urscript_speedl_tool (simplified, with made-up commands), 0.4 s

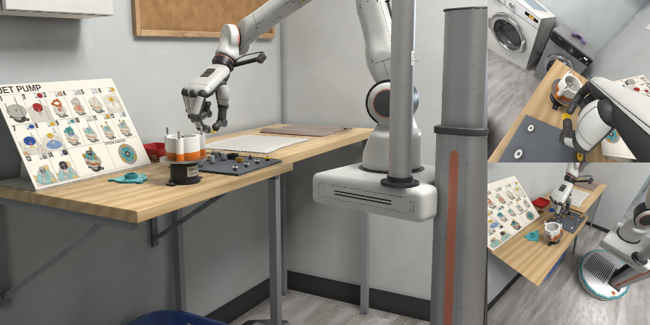R -99 208 1641, -1 100 -1, -66 -1 -75, 4, tips 24 48 155, 26 82 157, 9 64 92, -15 60 81, -31 59 74. Base. Camera 1174, 0 18 98, 100 2 0

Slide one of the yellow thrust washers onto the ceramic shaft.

speedl(in_tool([0.034, 0.214, -0.077, 0.00, 0.02, -0.33]), a=5)
rq_move(255)
set_thumb([0.000, 0.000, 0.000])
set_index([0.000, 0.000, 0.000])
set_middle([0.000, 0.000, 0.000])
set_ring([0.000, 0.000, 0.000])
set_little([0.000, 0.000, 0.000])
set_base([0.000, 0.000, 0.000])
